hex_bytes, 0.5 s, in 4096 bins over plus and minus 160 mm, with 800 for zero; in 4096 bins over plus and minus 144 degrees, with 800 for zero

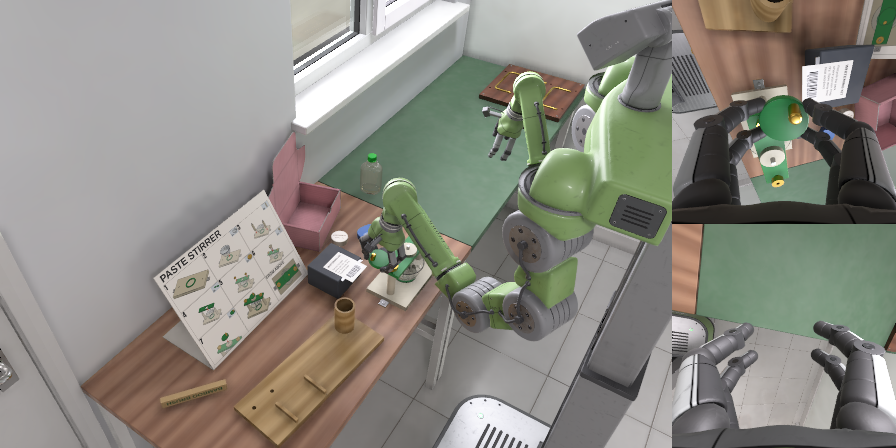R 501 1005 1491, -7 94 33, 28 -30 91, 66, tips 19 -41 147, 18 41 147, -18 41 147, -18 -41 146. L 117 1105 1103, -13 98 17, -73 -21 64, 38, tips 19 27 145, 18 -28 145, -18 -28 145, -18 28 145. Base. Camera 1275, 0 67 75, 100 0 0

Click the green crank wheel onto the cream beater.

7FE80380380080080079E8008008008008008008008008008008008003057B484288D81F7FED0180080080080D80180080D7FF80080D800800800800800
